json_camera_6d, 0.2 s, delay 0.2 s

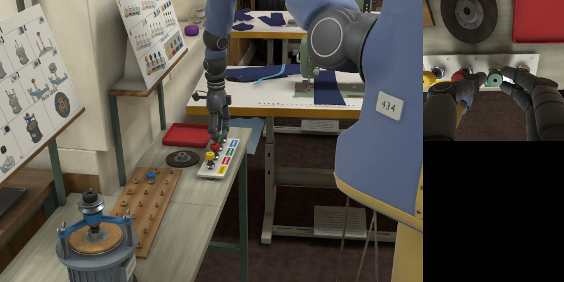R 24 -19 1983, 4 89 44, 30 -44 85, 24, tips 0 -24 177, 15 23 178, -15 23 178. Base. Camera 936, -4 -90 -44
{"arm": {"position": [0.024, -0.019, 1.983], "rotation": [-0.952, -0.100, 0.290, 0.304, -0.435, 0.848], "gripper": 0.024, "thumb": [0.000, -0.024, 0.177], "index": [0.015, 0.023, 0.178], "middle": [-0.015, 0.023, 0.178]}, "base": [0.000, 0.000, 0.000]}

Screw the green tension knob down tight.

{"arm": {"position": [0.024, -0.019, 1.983], "rotation": [-0.952, -0.100, 0.291, 0.305, -0.435, 0.847], "gripper": 0.003, "thumb": [0.000, -0.003, 0.169], "index": [0.015, 0.009, 0.173], "middle": [-0.015, 0.008, 0.173]}, "base": [0.000, 0.000, 0.000]}
